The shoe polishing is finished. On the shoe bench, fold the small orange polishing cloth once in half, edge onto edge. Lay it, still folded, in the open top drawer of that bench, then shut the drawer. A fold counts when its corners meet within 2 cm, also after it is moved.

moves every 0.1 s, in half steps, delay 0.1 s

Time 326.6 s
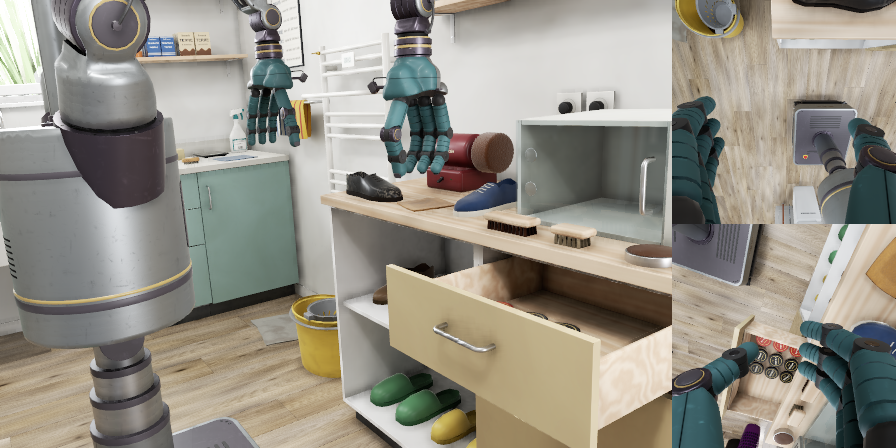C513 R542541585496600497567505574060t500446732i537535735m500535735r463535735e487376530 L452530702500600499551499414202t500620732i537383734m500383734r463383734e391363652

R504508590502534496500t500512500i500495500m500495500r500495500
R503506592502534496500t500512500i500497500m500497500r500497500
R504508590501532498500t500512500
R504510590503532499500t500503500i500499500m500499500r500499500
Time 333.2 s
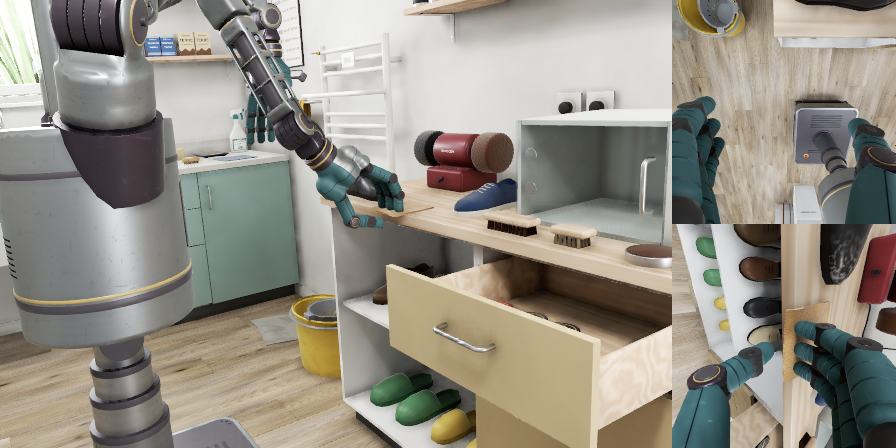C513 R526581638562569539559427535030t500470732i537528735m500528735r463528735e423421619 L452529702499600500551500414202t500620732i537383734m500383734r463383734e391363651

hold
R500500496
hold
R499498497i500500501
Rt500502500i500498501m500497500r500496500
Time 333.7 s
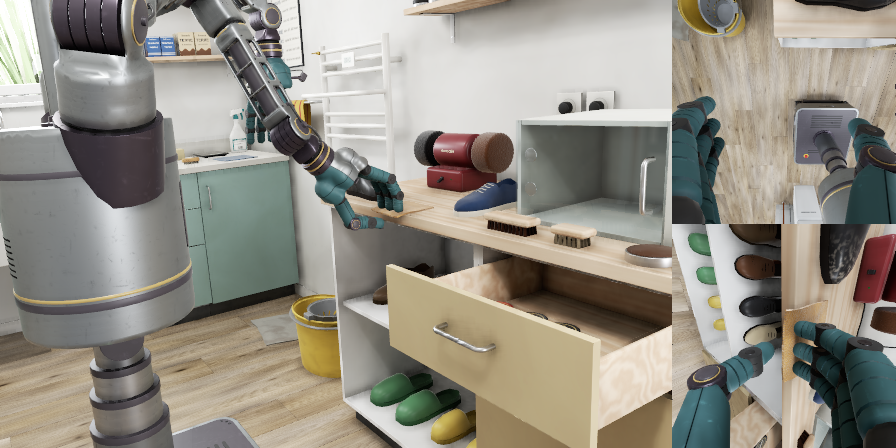C513 R527580638563567539557426535028t500470732i537528734m500527734r463527734e418426621 L452529702499600500551500414202t500620732i537383734m500383734r463383734e391363651

Rt500505500i500496500m500495500r500495500
Ri500495500r500495500
Rt500504500i500494500m500494500r500494500
Rt500504500m500494499r500494499
Rt500504500i500494499m500493499r500493499
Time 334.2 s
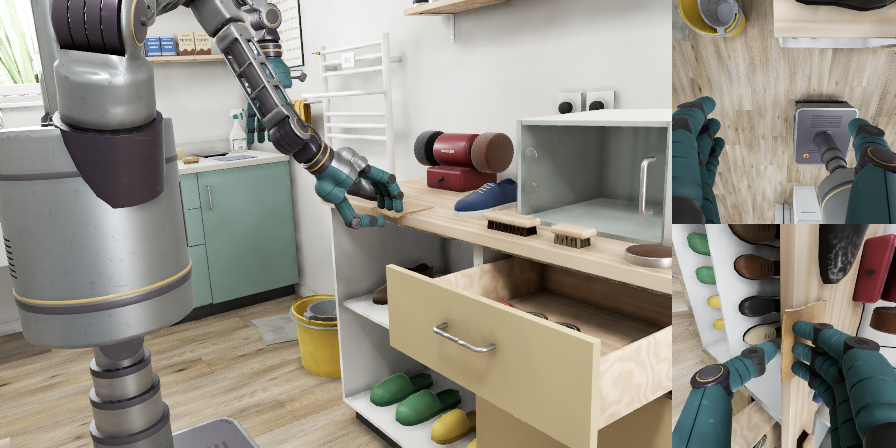C513 R527580638564567539557426535022t500474732i537525735m500525735r463525735e418425621 L452529702499600500551500414202t500620732i537383734m500383734r463383734e391363651

Rt500504500i500493499m500493499r500493499
Rt500504500i500493499m500498499r500498499
Rt500504500i500493499
R497506497t500504500i500498499
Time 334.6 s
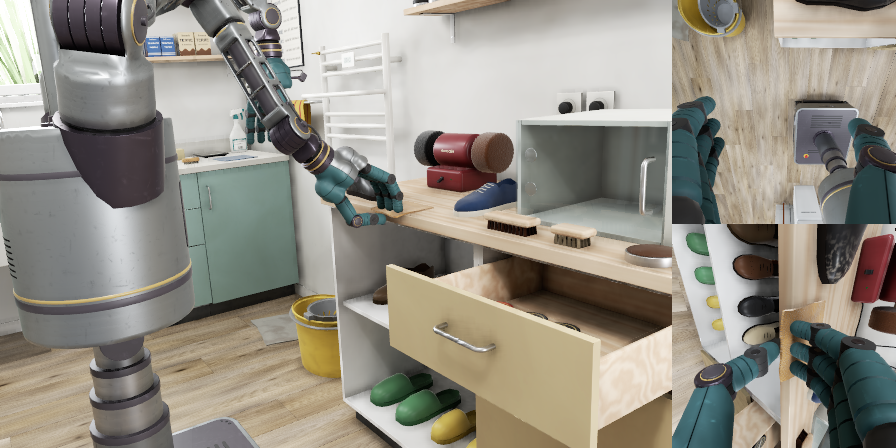C513 R527580638564566539557425534014t500480732i537522736m500522735r463523735e418425621 L452529702499600500551500414202t500620732i537383734m500383734r463383734e391363651

Rt500504500
Rt500504501
Rt500504500
Rt500505500
Rt500505500m500499500
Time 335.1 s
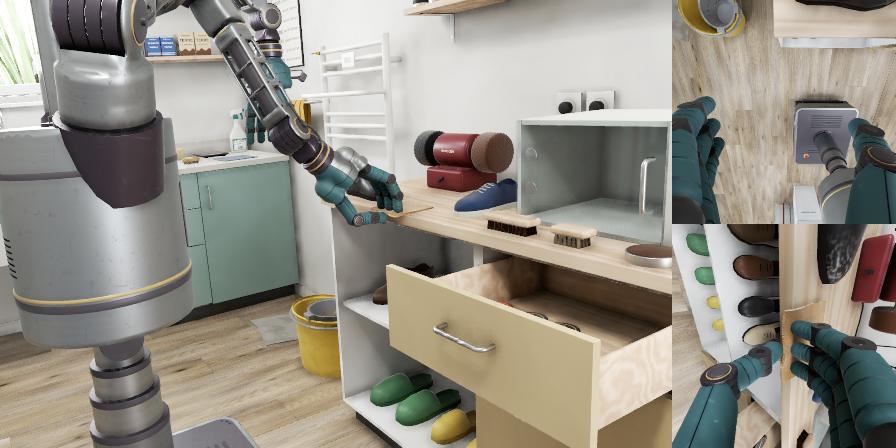C513 R527580638564566539557425534010t500485732i537523735m500523735r463523735e418426621 L452529702499600500551500414202t500620732i537383734m500383734r463383734e391363651

Rt500505500
Rt500505500
Rt500501499m500498499
Rt500503499i500495499m500496499r500496499
Rt500503498i500494498m500495498r500495498
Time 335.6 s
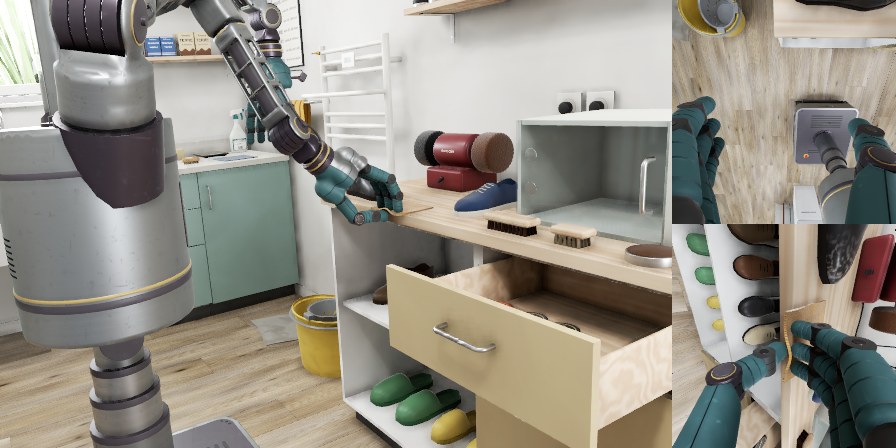C513 R527580638564566539557425534003t500491731i537522735m500523735r463523735e418426621 L452529702499600500551500414202t500620732i537383734m500383734r463383734e391363651

Rm500495499r500495499
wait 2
R504490502493500512500
R511474505486500522500
R522464509484498528500
R528460512485498526500
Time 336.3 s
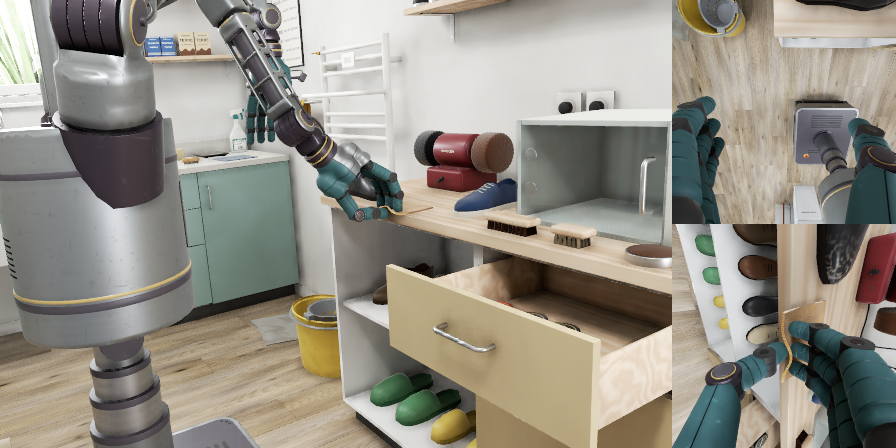C513 R527578639559572536562431538002t500491731i537518734m500522735r463519734e424417617 L452529702499600500551500414202t500620732i537383734m500383734r463383734e391363651

R531460515485500526500
R534462518485500526500
R540466519485500526500
R544472520487500527500
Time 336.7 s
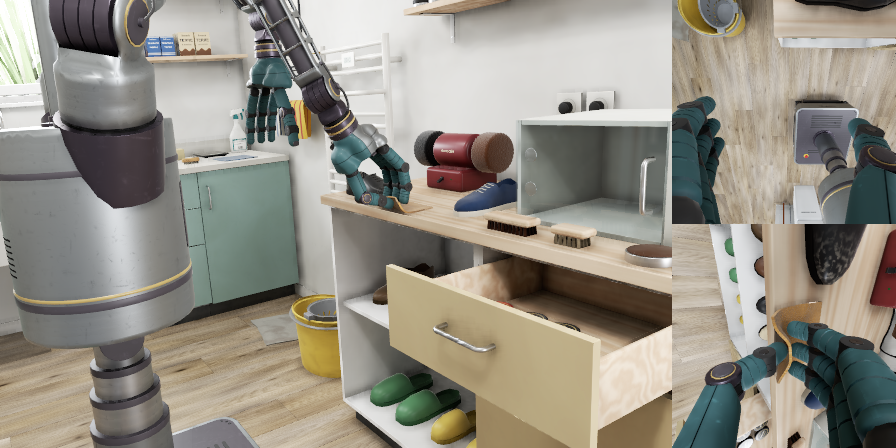C513 R534571643543587525574451546002t500491731i537517734m500522735r463519734e451396597 L452529702499600500551500414202t500620732i537383734m500383734r463383734e391363651

R547476522489500526500
R549480523489498526500
R546486524489498526500
R545490523490500524500
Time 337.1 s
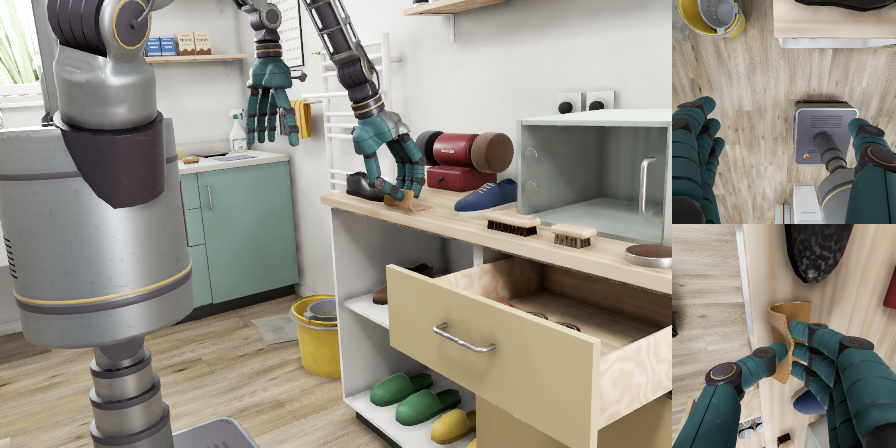C513 R541568647528595515581468550002t500491731i537517734m500521735r463518734e471396584 L452529702499600500551500414202t500620732i537383734m500383734r463383734e391363651

R541494521490500524500
R537500520490500524500
R534506516490500524500
R526510515491500522500
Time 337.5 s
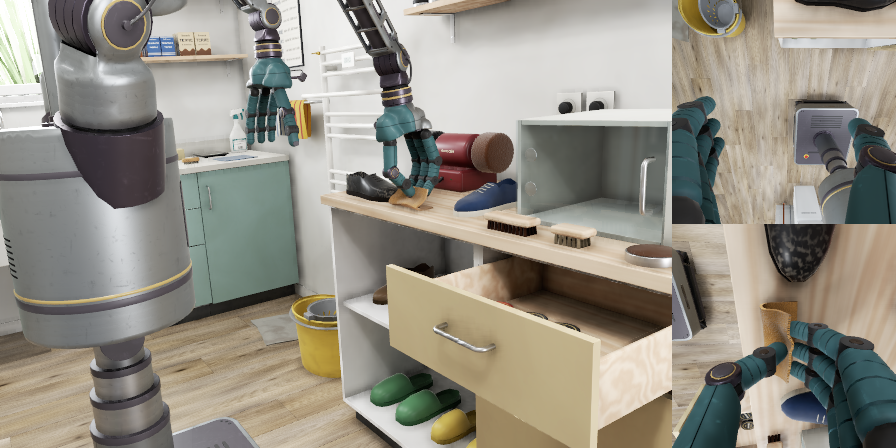C513 R550567652507600503585492552002t500491731i537517734m500521735r463518734e490416579 L452529702500600500551500414202t500620732i537383734m500383734r463383734e391363651

R520514510
R512516507501500503500
R504516502
R502512501
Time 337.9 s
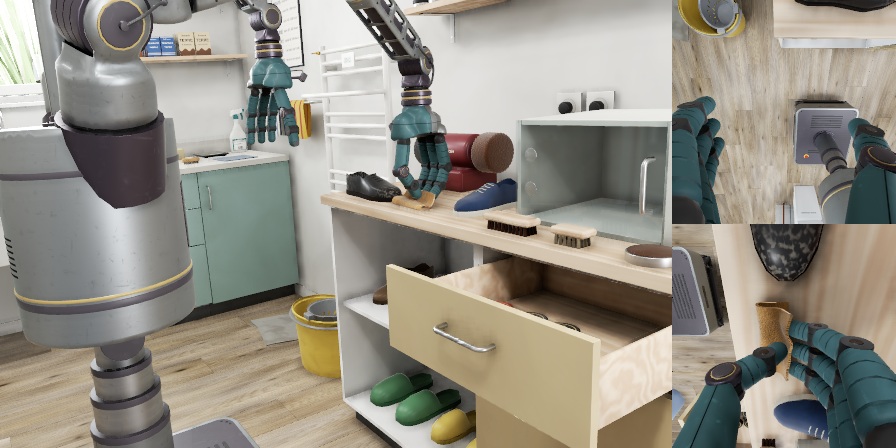C513 R554571655498600499585502552002t500491731i537517734m500521735r463518734e494428580 L452529702499600500551500414202t500620732i537383734m500383734r463383734e391363651

hold
hold
hold
R499496497501500498500
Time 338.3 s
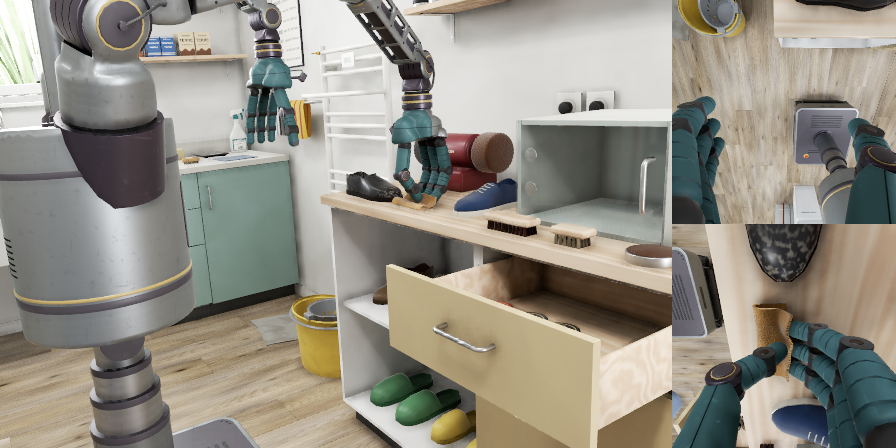C513 R555572655499600499585501552002t500491731i537517734m500521735r463518734e494428581 L452529702499600500551500414202t500620732i537383734m500383734r463383734e391363651

hold
hold
R498496499t500496500i500503500m500500499r500503500
R500494500t500484501i500510501m500506500r500509500
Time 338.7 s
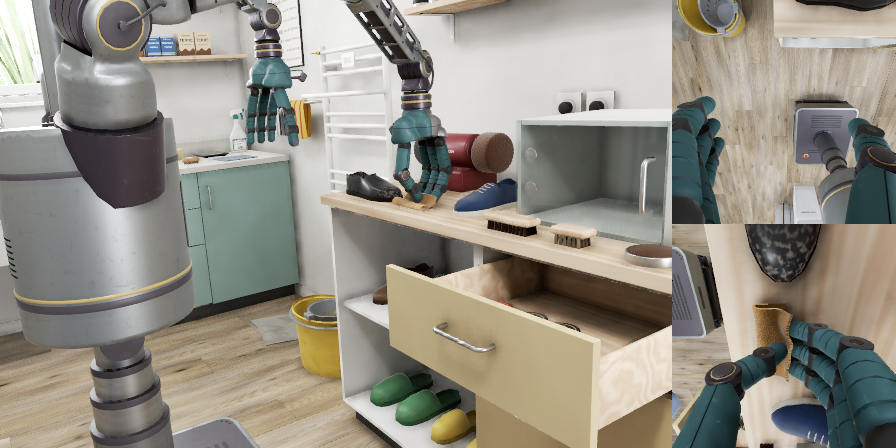C513 R555572655500600500585501552002t500491731i537517734m500521735r463518734e493427581 L452529702499600500551500414202t500620732i537383734m500383734r463383734e391363651

R503494499t500476501i500514501m500510500r500513500
R503494499t500479501i500512501
R501490498m500506500
R501486498t500494500
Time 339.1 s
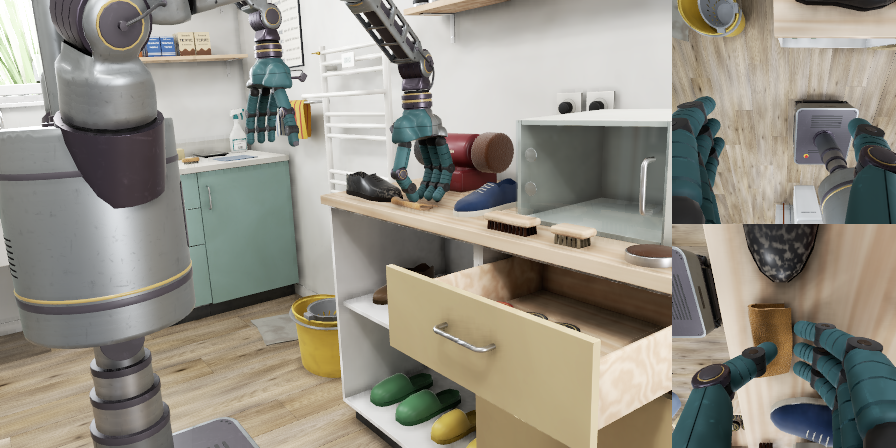C513 R555572656499600499585501552032t500469732i537530735m500530735r463531734e493428581 L452529702499600500551500414202t500620732i537383734m500383734r463383734e391363651

R499480497
R497478497
R490478492
R484484487
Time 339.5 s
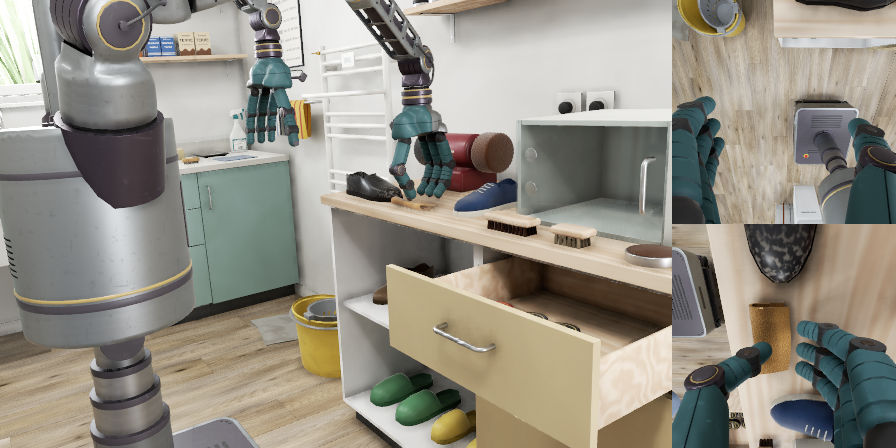C513 R555569656500600500585500552037t500466732i537532735m500532735r463532734e493426580 L452529702499600500551500414202t500620732i537383734m500383734r463383734e391363651

R475490483501500498500
R468494478
R466494477501500498500
R468496478503500499500
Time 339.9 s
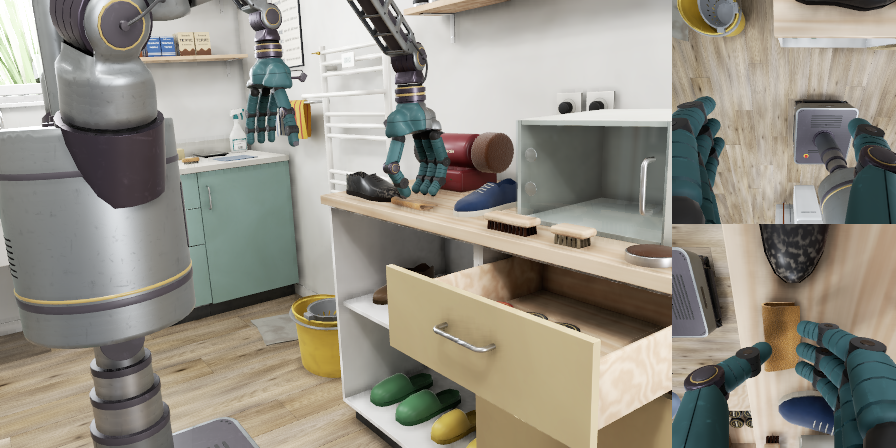C513 R550567653501600500585499552038t500466732i537532735m500532735r463532734e491418578 L452529702499600500551500414202t500620732i537383734m500383734r463383734e391363651

R475496483
R484496487
R490496492
hold
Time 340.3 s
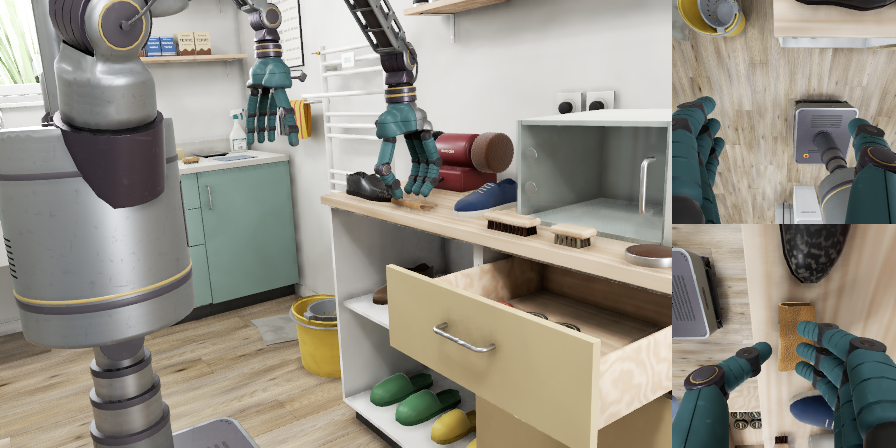C513 R545567649502600502585497552038t500466732i537532735m500532735r463532734e489411576 L452529702499600500551500414202t500620732i537383734m500383734r463383734e391363651

hold
hold
R503506499
R506516500
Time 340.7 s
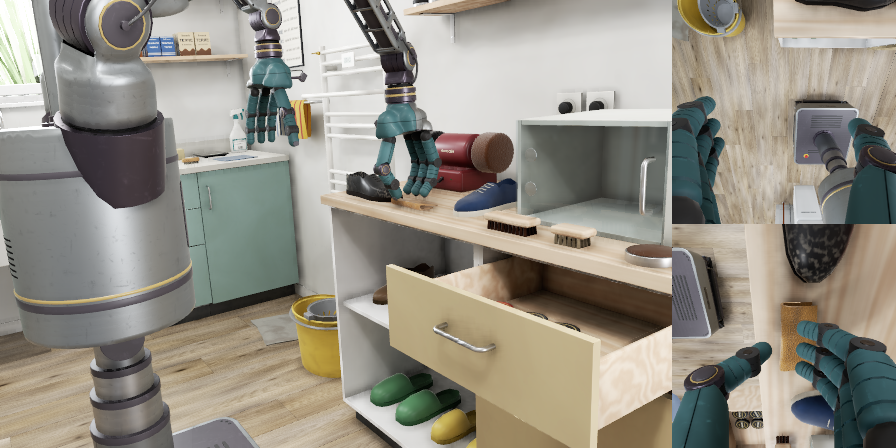C513 R545567649501600501585498552038t500466732i537532735m500532735r463532734e489411576 L452529702499600500551500414202t500620732i537383734m500383734r463383734e391363651

R507522499
R505520498
R503514497
R497508497501500498500
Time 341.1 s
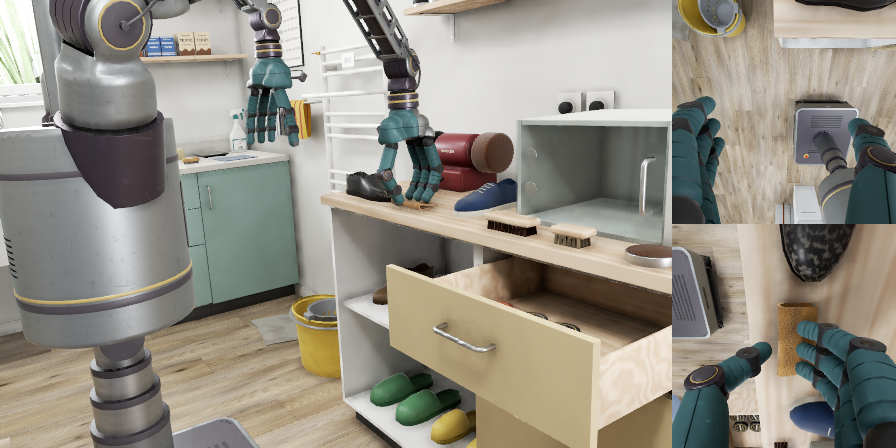C513 R546572650501600501585499552038t500466732i537532735m500532735r463532734e491416578 L452529702499600500551500414202t500620732i537383734m500383734r463383734e391363651

R479504487502500496500
R462502476503500493500
R452504469507500488500
R450506468510500482500r500500501
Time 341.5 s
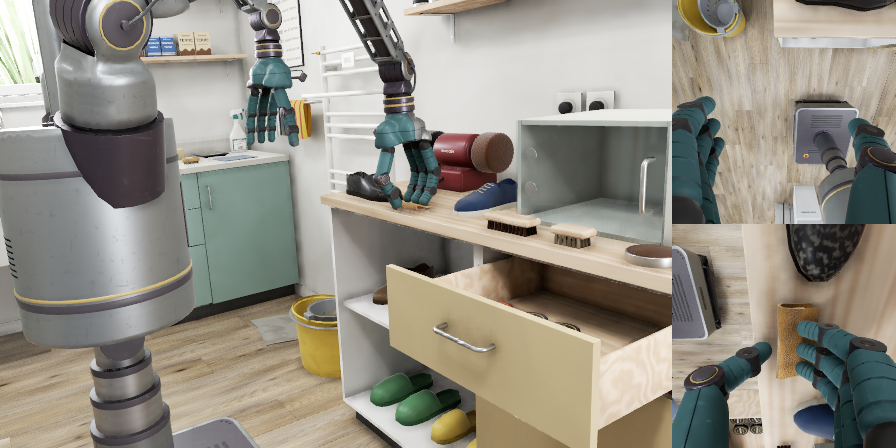C513 R543573648504600502585495552038t500466732i537532735m500532735r463532734e489412577 L452529702499600500551500414202t500620732i537383734m500383734r463383734e391363651

R459510474512500477500
R466510482515500474500m500499500
R474512485515500474500r500499500
R476512486513500473500i500498500
